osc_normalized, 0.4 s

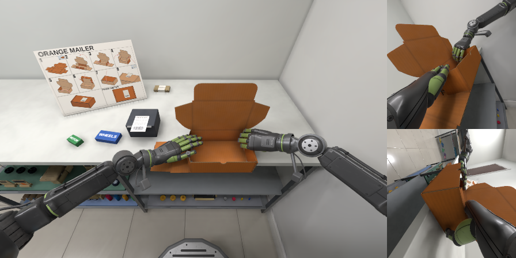R 491 -216 829, 64 14 -76, -1 98 18, 11, tips 15 35 123, 20 61 125, 4 61 125, -13 63 122, -27 65 110. L 426 32 803, 16 -52 -84, -50 69 -52, 27, tips 49 -106 74, 27 -143 97, 5 -153 102, -18 -145 97, -40 -123 85. Base. Head 0 47. Camera 100 0 1337, 68 0 -73, 0 -100 0

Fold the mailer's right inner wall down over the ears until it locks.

[-0.003, 0.007, -0.033, 0.000, 0.000, 0.000, 0.64, 0.002, -0.011, 0.005, 0.003, 0.007, 0.003, -0.001, 0.009, 0.003, 0.006, 0.003, -0.004, -0.002, 0.008, -0.002, 0.000, 0.000, 0.000, 0.000, 0.000, 0.000, 0.41, -0.006, 0.003, 0.007, 0.000, 0.000, 0.000, 0.000, 0.000, 0.000, 0.000, 0.000, 0.000, 0.000, 0.000, 0.000, 0.000, 0.000, 0.000, 0.000, 0.000]
